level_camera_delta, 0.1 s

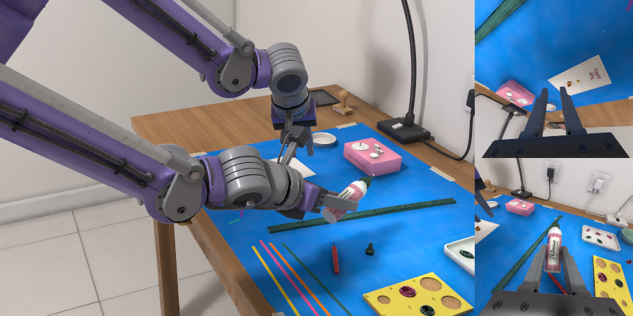R 175 491 777, 71 48 51, 62 -7 -79, 29. L 131 508 999, 22 87 44, -98 17 13, 24. Camera 1339, 0 47 88, 100 0 0

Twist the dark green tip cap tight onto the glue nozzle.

R488491465508495484495 L519504454483470493500
